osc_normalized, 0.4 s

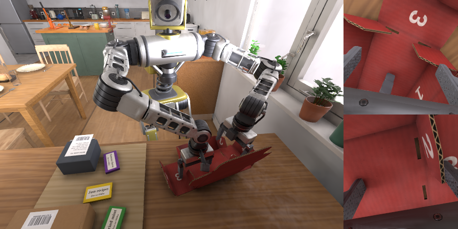R 434 -50 15, 1 0 -100, -4 -100 0, 110. L 438 101 87, -10 -7 -99, 99 13 -11, 110. Base. Camera 738 -285 564, -74 32 -59, 40 92 1

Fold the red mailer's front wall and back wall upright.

[0.010, -0.001, 0.073, -0.010, 0.005, -0.012, -1.00, -0.113, 0.007, -0.082, -0.005, 0.006, 0.008, -1.00, 0.000, 0.000, 0.000]
